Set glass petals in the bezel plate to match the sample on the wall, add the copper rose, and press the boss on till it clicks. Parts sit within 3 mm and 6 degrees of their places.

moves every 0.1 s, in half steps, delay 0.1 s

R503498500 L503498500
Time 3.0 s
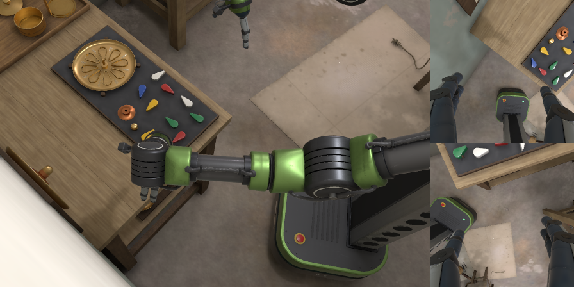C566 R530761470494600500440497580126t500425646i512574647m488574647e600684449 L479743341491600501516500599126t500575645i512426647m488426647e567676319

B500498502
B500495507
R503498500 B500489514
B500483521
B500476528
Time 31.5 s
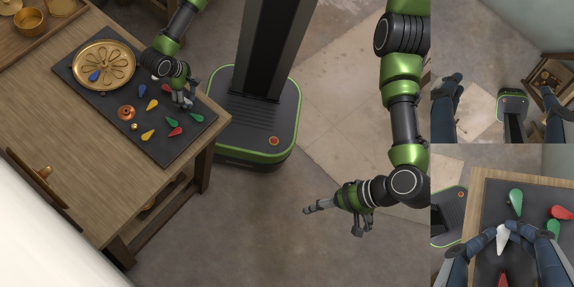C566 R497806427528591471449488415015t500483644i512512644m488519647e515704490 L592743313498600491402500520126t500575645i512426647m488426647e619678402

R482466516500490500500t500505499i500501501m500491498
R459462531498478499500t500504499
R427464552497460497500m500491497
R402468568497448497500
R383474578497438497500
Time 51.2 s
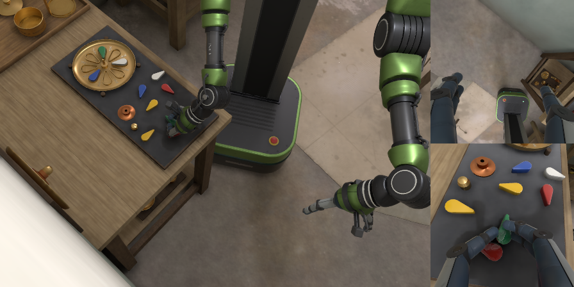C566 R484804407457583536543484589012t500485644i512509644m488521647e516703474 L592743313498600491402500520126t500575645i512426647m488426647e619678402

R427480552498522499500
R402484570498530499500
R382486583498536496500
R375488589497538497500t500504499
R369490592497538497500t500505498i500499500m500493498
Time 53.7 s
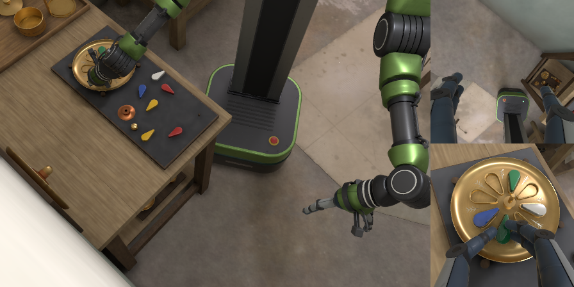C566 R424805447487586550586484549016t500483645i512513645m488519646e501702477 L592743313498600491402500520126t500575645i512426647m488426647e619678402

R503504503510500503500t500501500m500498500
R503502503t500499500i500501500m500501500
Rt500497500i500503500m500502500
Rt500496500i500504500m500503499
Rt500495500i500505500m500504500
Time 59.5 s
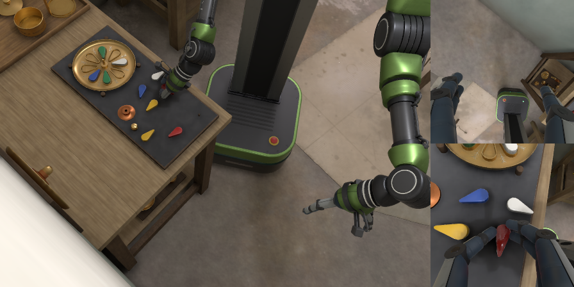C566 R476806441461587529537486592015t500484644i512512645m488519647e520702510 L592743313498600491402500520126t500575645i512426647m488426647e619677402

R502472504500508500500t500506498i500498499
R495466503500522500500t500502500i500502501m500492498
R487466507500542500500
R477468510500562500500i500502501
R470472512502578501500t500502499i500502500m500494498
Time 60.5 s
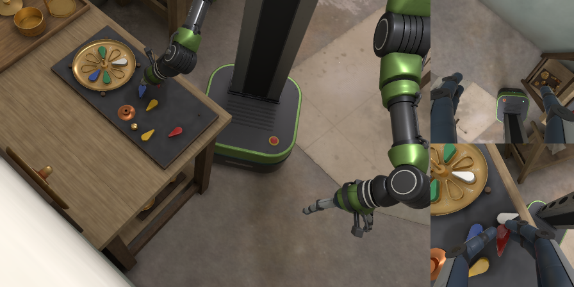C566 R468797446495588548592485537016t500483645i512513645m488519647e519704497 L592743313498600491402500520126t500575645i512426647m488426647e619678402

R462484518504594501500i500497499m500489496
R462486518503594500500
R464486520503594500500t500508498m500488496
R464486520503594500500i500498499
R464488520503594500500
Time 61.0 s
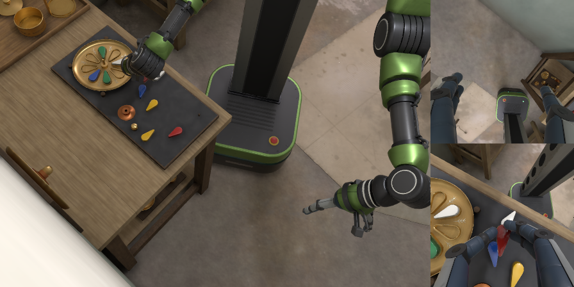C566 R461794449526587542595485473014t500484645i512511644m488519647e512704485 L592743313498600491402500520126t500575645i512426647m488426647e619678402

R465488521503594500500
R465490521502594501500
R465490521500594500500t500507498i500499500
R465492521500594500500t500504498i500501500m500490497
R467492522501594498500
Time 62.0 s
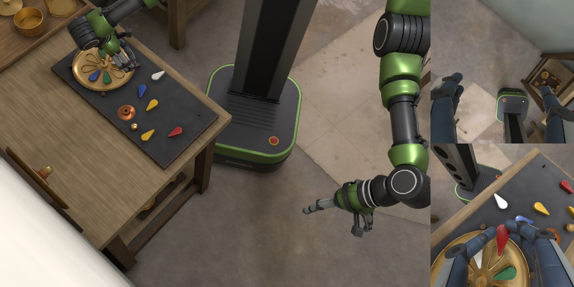C566 R447791455549586486499484401017t500482645i512513645m488518647e492701479 L592743313498600491402500520126t500575645i512426647m488426647e619678402

R468496521500592500500t500504499m500494498
R471498520498592499500
R471498520498594499500
R472498519498594499500
R471500517498594499500
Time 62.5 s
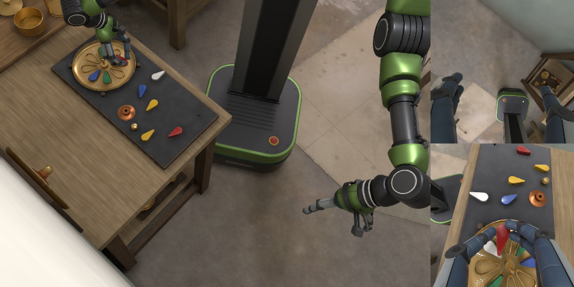C566 R440791458531586458440484422017t500482645i512513645m488518647e490701485 L592743313498600491402500520126t500575645i512426647m488426647e619678402

R471500517498594499500
R469500516497594500500
R471502517499594502500
R471502517499594502500
R471504517500594500500
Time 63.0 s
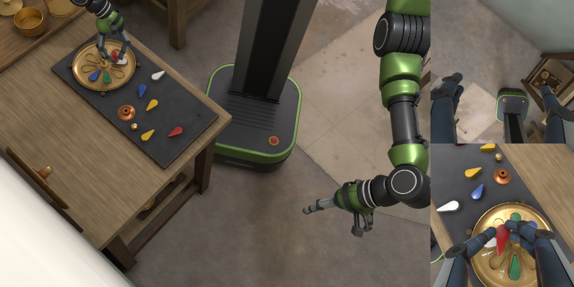C566 R432791460499585448405483474017t500482645i512513645m488518647e496702490 L592743313498600491402500520126t500575645i512426647m488426647e619677402

R470504515497594500500
R470506515499594502500
R469506516499596502500
R469506516499596502500t500505498m500493498
R469506516499596502500t500506498i500499500
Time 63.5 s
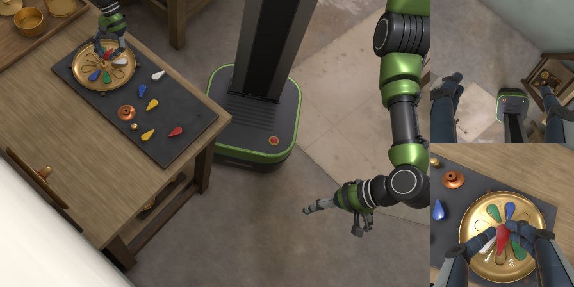C566 R425793463467585459409483537017t500482645i512513645m488518647e507704491 L592743313498600491402500520126t500575645i512426647m488426647e619677402

R469508513499594502500t500507497i500498499m500492497
R469510513499594502500t500508498i500497499m500491497
R467512512497594503500t500509497m500489496
R467512515499594504500i500497499
R466514514500594503500m500487496
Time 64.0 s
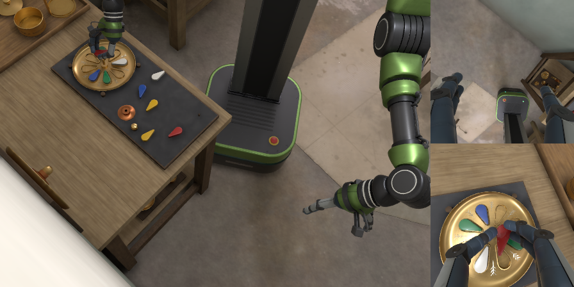C566 R417795466448585487450483585014t500483645i512511645m488519647e516704490 L592743313498600491402500520126t500575645i512426647m488426647e619677402

R466516514500594503500
R467516512500592503500
R470520512500586503500
R472520509500574503500
R477522507499558504500
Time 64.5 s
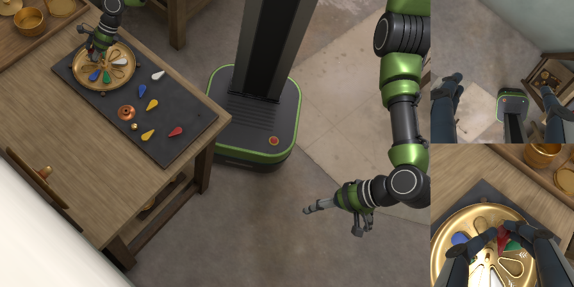C566 R410799469451585520508482598014t500483645i512511645m488519647e515704490 L592743313498600491402500520126t500575645i512426647m488426647e619677402

R485518503499540504500
hold
Rt500505499i500501500m500490497
R503502503
hold
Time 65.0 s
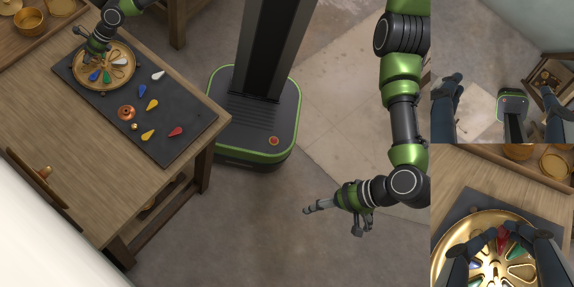C566 R408801470453584528526482595015t500483645i512511645m488519647e512704489 L592743313498600491402500520126t500575645i512426647m488426647e619678402

Rt500504499i500502501m500492498
Rt500502499i500502501m500493498
hold
hold
R501498506m500494498
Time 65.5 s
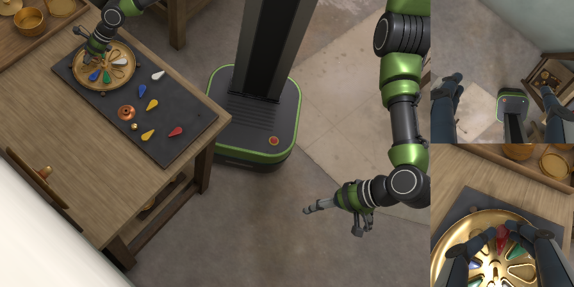C566 R408801470453584528526482595017t500482645i512513645m488518647e512704489 L592743313498600491402500520126t500575645i512426647m488426647e619677402

Rt500504499m500494498
hold
R502500504t500505499
Rm500493498
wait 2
R502508501
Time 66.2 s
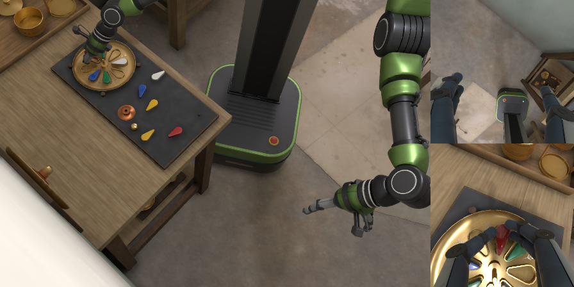C566 R408801470453584528526482595016t500482646i512513645m488518647e512704489 L592743313498600491402500520126t500575645i512426647m488426647e619677402

R502516501498498499500t500503499i500501500m500494498
R502520501
R502518501497498495500
R502516501495498493500
R502512501493500489500t500502499m500495498
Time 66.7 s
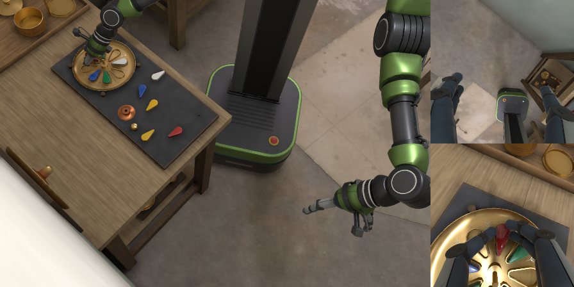C566 R408805470455585527524483596017t500482646i512514645m488518647e509704489 L592743313498600491402500520126t500575645i512426647m488426647e619677402

Rt500501500m500498500
Rt500499500i500501500m500501500
Rt500498500i500502500m500502500
Rt500496500i500504500m500503500
Rt500495500i500505500m500504500
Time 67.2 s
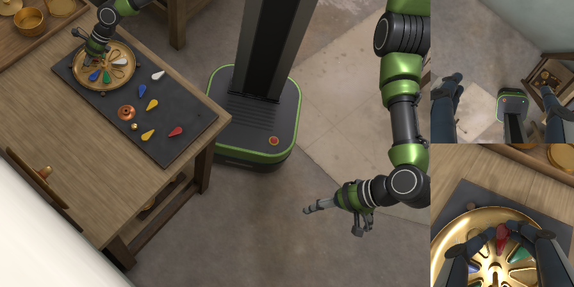C566 R408806470458587525524484596021t500480646i512515646m488520647e507704489 L592743313498600491402500520126t500575645i512426647m488426647e619677402

Ri500506501m500504500
Rt500496500i500505501
Ri500504501m500501500
Rt500497500m500499499
hold
Ri500501500
hold
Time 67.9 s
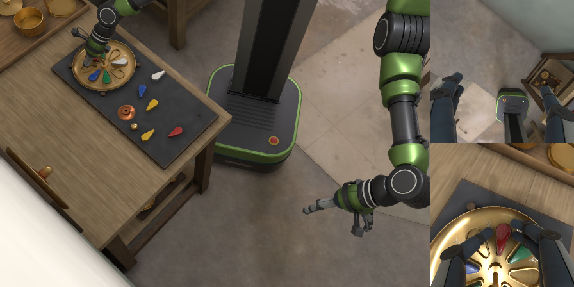C566 R408806470458587525524484596030t500476645i512523647m488523646e507704489 L592743313498600491402500520126t500575645i512426647m488426647e619677402

hold
R503486503
R506470499500498500500t500497500i500502500m500502500
R517452485500492500500
R534444464500484503500t500499500
R559446437500474503500t500501500
R577450413500464503500
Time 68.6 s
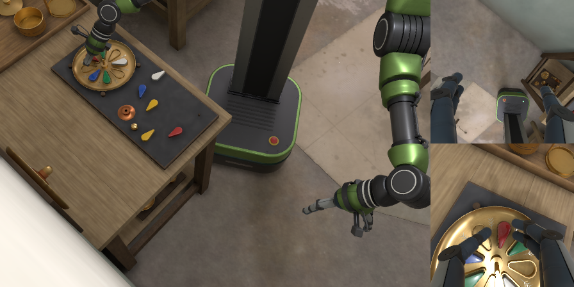C566 R411799466456587523519484597034t500473645i512524647m488524646e516704490 L592743313498600491402500520126t500575645i512426647m488426647e619677402

R591456399500458503500
R599464392500454503500
R605472392499452504500
R609478393497452503500
R612484395497450503500
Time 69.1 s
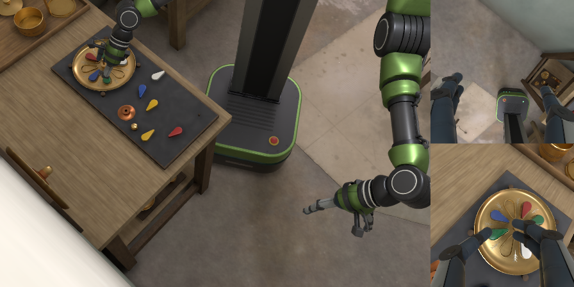C566 R428791446450586510491483598033t500474645i512525647m488525646e528703497 L592743313498600491402500520126t500575645i512426647m488426647e619677402

R617488396497450503500
R621494400497450503500
R625500403497452503500
R628506405497452503500
R632512409496452502500
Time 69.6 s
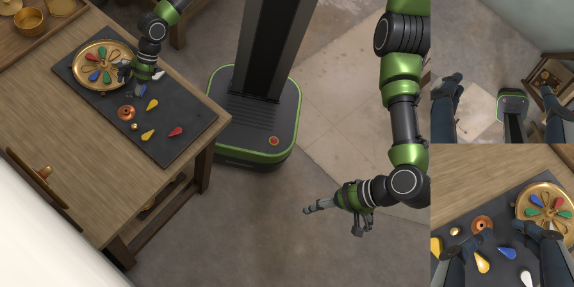C566 R451789425447584492460483590033t500474645i512525647m488525646e529702506 L592743313498600491402500520126t500575645i512426647m488426647e619677402

R635518411496450502500
R637526415497450500500
R632532422497452500500
R623536430497458500500
R602540443497466500500
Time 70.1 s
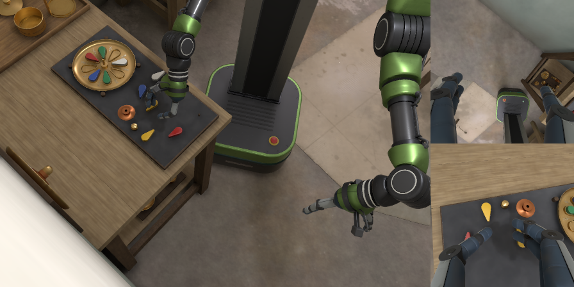C566 R477793407451583474434483573033t500474645i512525647m488525646e522703507 L592743313498600491402500520126t500575645i512426647m488426647e619677402

R578542457497474500500
R551532475
hold
R513506497500496500500
hold
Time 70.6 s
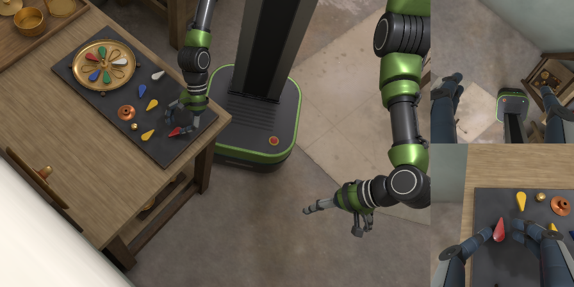C566 R489799400455583467424484563033t500474645i512525647m488525646e518704503 L592743313498600491402500520126t500575645i512426647m488426647e619678402

hold
R503500500
R503504500
R503522497
R501542496
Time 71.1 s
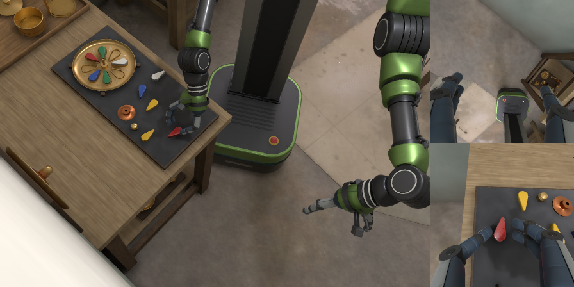C566 R489800400455583467424484563033t500474645i512525647m488525646e518704502 L592743313498600491402500520126t500575645i512426647m488426647e619678402

R503546497
R503536500
hold
R503508503
hold
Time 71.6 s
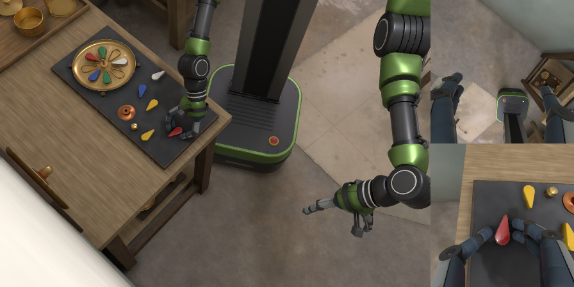C566 R489806399455583467424484563032t500475645i512525647m488525646e517704498 L592743313498600491402500520126t500575645i512426647m488426647e619678402

hold
hold
Rt500499501
Rt500503501i500496500m500497500
Rt500504500i500495500m500491500
Rt500505500i500495500m500496500
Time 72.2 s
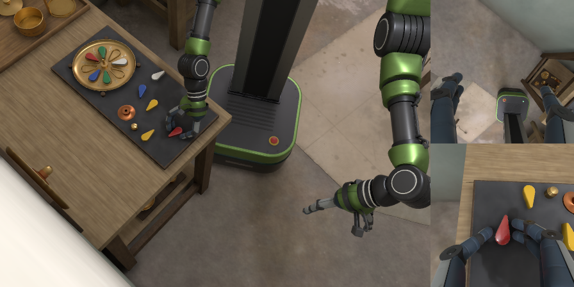C566 R489806399455583466424484563028t500476646i512522647m488522646e517704498 L592743313498600491402500520126t500575645i512426647m488426647e619677402

Rt500505500i500495500m500496500
Rt500505500i500495500m500496500
Rt500502500i500499500m500499500
Rt500503499i500498499m500497499
R503502503500500500500t500507497i500496498m500494498
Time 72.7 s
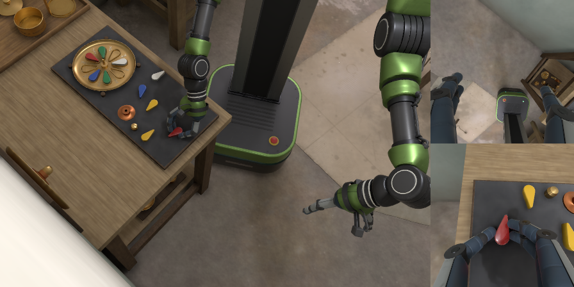C566 R489807399455583466424484563020t500481645i512517646m488519647e517704497 L592743313498600491402500520126t500575645i512426647m488426647e619678402

R503500503t500510496i500493497m500492497
R503488503
R501476506500502500500m500491497
R485468519500512500500t500503500i500500501m500492498
R465468541501524498500t500500501i500503502m500494499
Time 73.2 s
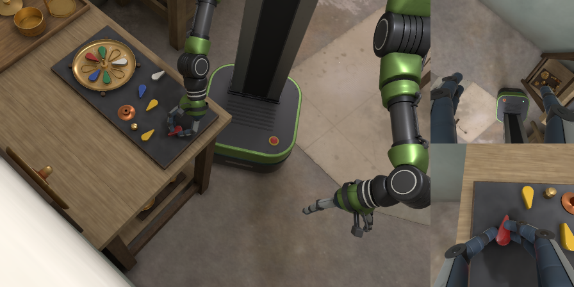C566 R488804400455583467425484564014t500484644i512511644m488519646e518704500 L592743313498600491402500520126t500575645i512426647m488426647e619678402

R436470570503542500500
R413474592504556498500
R398478608503566500500t500505498i500499500m500494498
R389484616501572498500t500506498m500493498
R384488622501574498500t500507498i500498499
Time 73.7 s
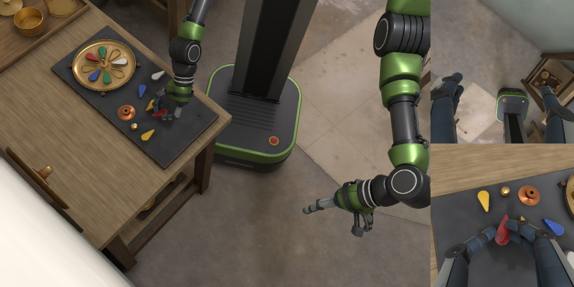C566 R471799417448584486451484586016t500482645i512513645m488518647e524702508 L592743313498600491402500520126t500575645i512426647m488426647e619678402

R381492622503576497500t500507498i500497499m500491497
R380498624503576497500t500508497m500490497
R381500622503576497500t500508497i500497499m500489496
R385506618501572498500
R394510610503566500500t500508497i500498499m500488496
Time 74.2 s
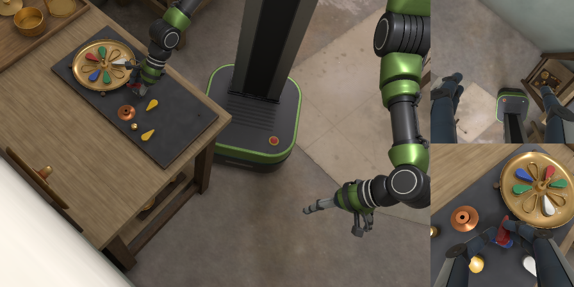C566 R445799443452586515503484599013t500484645i512509644m488518647e530702504 L592743313498600491402500520126t500575645i512426647m488426647e619677402

R415514590503554500500
R436514570503540500500
R462510544502524501500
R480506525
Rt500506498i500501500m500489496
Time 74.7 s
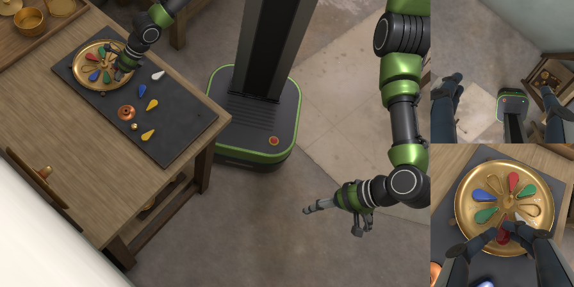C566 R435801454457586526524484596012t500484644i512509644m488518647e527703498 L592743313498600491402500520126t500575645i512426647m488426647e619677402

R501502506500502500500t500503500i500503502m500491498
Rt500502500i500504502m500492498
R502500501
Rm500493498
R498508499499500502500t500503499i500502500m500494498
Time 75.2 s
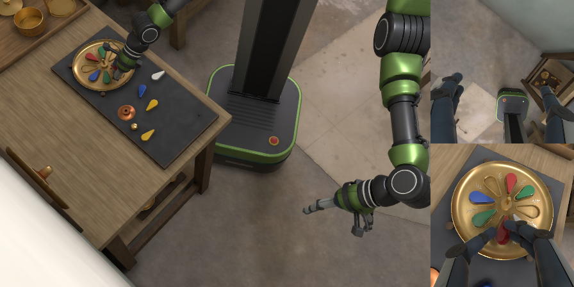C566 R435801455457586526525483595016t500482645i512512645m488518647e527703497 L592743313498600491402500520126t500575645i512426647m488426647e619677402

R497518497
R498522499500498503500t500502499
R498520499501498506500
R502516501504498508500t500503499
R503514503505500509500m500496498
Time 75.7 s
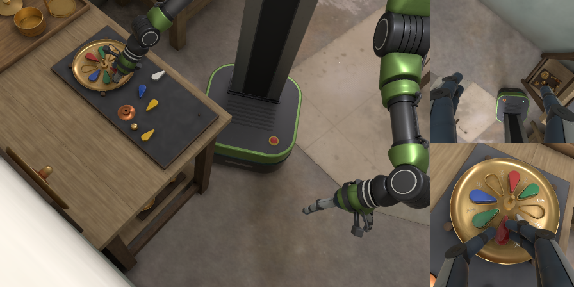C566 R434805454455585526525484595017t500482645i512514645m488518647e525704496 L592743313498600491402500520126t500575645i512426647m488426647e619677402

R502508501504500508500t500501500m500498500
Rt500499500m500501500
Rt500497500i500502500m500502500
Rt500496500i500504500m500503500
Rt500495500i500505500m500504500
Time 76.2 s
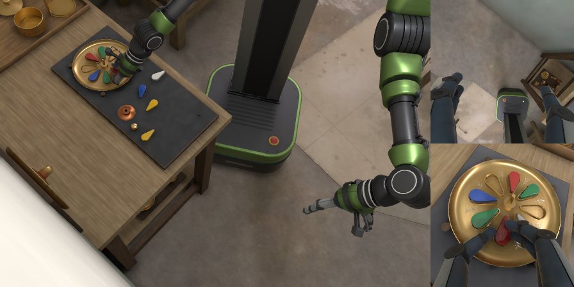C566 R434806454452583528525483595021t500480645i512515645m488521647e524704496 L592743313498600491402500520126t500575645i512426647m488426647e619677402

Ri500506501
Rt500496501i500505501m500503500
Ri500504501m500501500
Rt500496501
Ri500502500m500499499
Rt500496500
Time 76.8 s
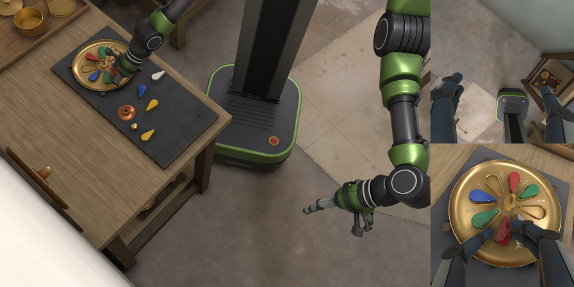C566 R434806454452583528525483595030t500476645i512523646m488523647e524704496 L592743313498600491402500520126t500575645i512426647m488426647e619677402

R503502503m500499500
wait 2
R503486503
R503472503t500498501
R504470501502492501500t500500501
R510476500502484501500t500502500
R515486497502472501500
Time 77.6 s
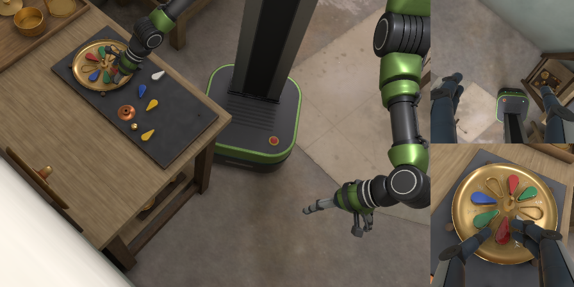C566 R434802454451583527524482596032t500474646i512523646m488523647e527703498 L592743313498600491402500520126t500575645i512426647m488426647e619677402

R518490494500464500500
R521492493499458502500
R520492491499454502500
R522494492499452504500
R520494491499450504500
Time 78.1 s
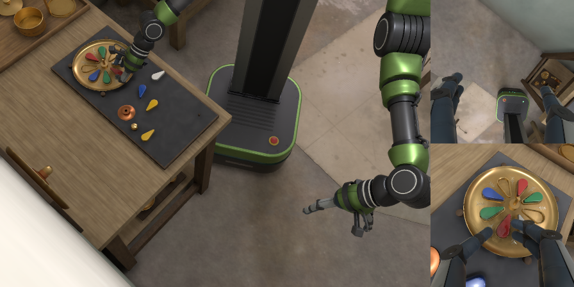C566 R438800452446583514499482598030t500475645i512523646m488523647e532702500 L592743313498600491402500520126t500575645i512426647m488426647e619677402

R520494491497450503500
R522494489499450502500
R522494489499450502500
R522496489499452502500
R522496492497452503500
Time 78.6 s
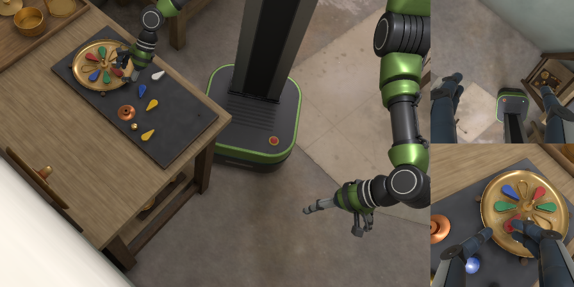C566 R442799449443582495466482592030t500476645i512523646m488523647e536702499 L592743313498600491402500520126t500575645i512426647m488426647e619677402

R522498492497452503500
R522498492499452502500
R522498492499452502500
R521498493499452502500
R521498493499450502500
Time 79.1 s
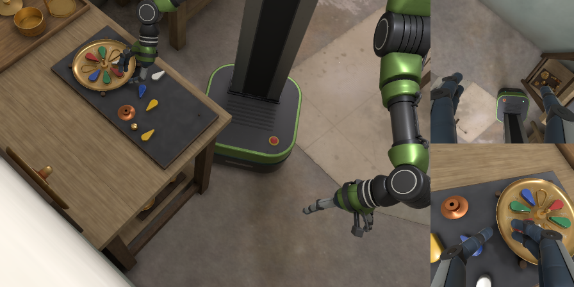C566 R446799447447581476438482577030t500476645i512523646m488523647e535702496 L592743313498600491402500520126t500575645i512426647m488426647e619677402

R521498493499450502500
R522498492500452500500
R521500493500452500500
R521500493498452499500
R521500493497452500500
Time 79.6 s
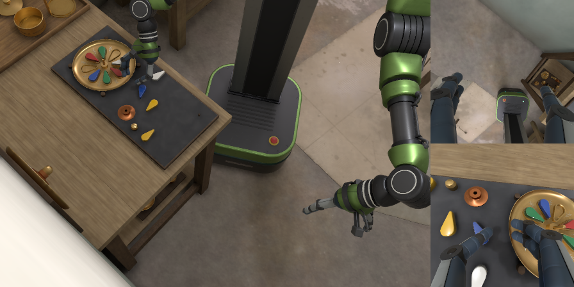C566 R450798444457580459416482552030t500476645i512523646m488523647e531703494 L592743313498600491402500520126t500575645i512426647m488426647e619677402

R519500492497452500500
R520500491499452502500
R520500491499452502500
R519502492498452499500
R519502492498452499500
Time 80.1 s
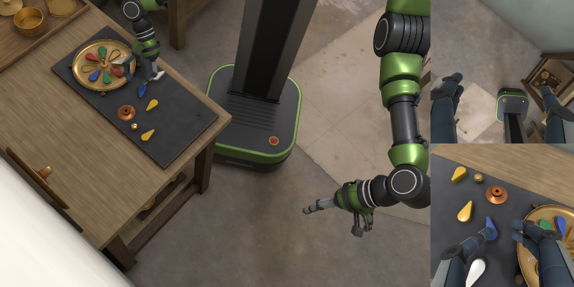C566 R454798442472579446404482522030t500476645i512523646m488523647e525704492 L592743313498600491402500520126t500575645i512426647m488426647e619677402

R516502493498454499500
R518504494498458499500
R515504494500466500500
R513504497500474500500
R508502499500484500500
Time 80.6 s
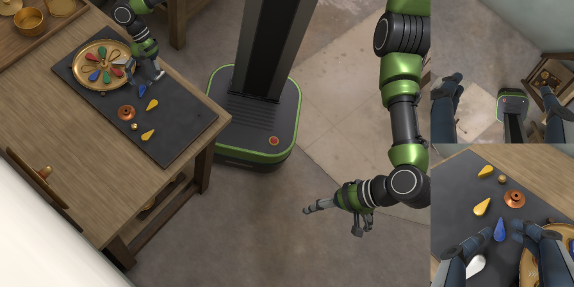C566 R457799440490579440402482493030t500476645i512523646m488523647e518704491 L592743313498600491402500520126t500575645i512426647m488426647e619677402

hold
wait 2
R502500501
hold
R502504501t500499500i500502500m500502500
R500522500
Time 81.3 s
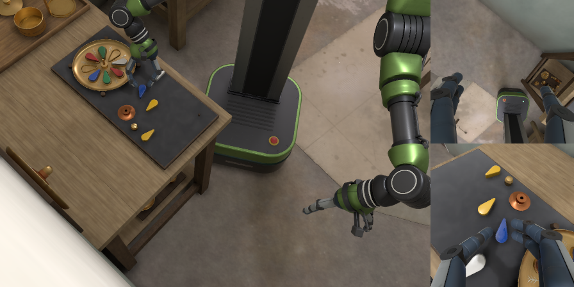C566 R458799440493579439402483489030t500476645i512523646m488523647e517704490 L592743313498600491402500520126t500575645i512426647m488426647e619677402

R498540499
R498544499
R502536501
hold
hold
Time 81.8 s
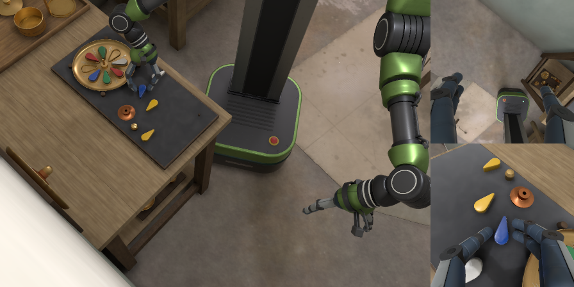C566 R457806439493579439402483489033t500475646i512525646m488525647e511704489 L592743313498600491402500520126t500575645i512426647m488426647e619677402

hold
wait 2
Rt500499500
Rt500503500i500496500m500495499
Rt500504500i500495500m500494500
hold
